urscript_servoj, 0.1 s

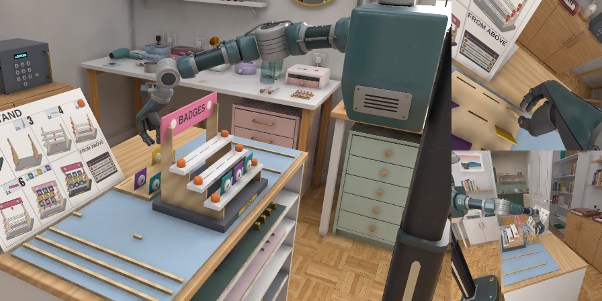R joints 79 15 -104 48 80 -54 39, 699 -73 101, -29 0 -96, 96 0 -29, 15, tips 15 32 124, 24 62 125, 6 62 126, -10 41 66, -21 39 60. Torso joints 808. Base. Camera -57 938 624, 41 -82 -40, -89 -46 4
servoj([1.3864, 0.2646, -1.8099, 0.8327, 1.3928, -0.9502, 0.6880])
rq_move(215)
set_thumb([0.015, 0.032, 0.124])
set_index([0.024, 0.062, 0.125])
set_middle([0.006, 0.062, 0.126])
set_ring([-0.010, 0.041, 0.066])
set_little([-0.021, 0.039, 0.060])
set_torso([0.808])
set_base([0.000, 0.000, 0.0000])

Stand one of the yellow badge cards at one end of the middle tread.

servoj([1.3818, 0.2626, -1.8111, 0.8301, 1.3871, -0.9449, 0.6921])
rq_move(214)
set_index([0.024, 0.061, 0.125])
set_little([-0.021, 0.040, 0.059])
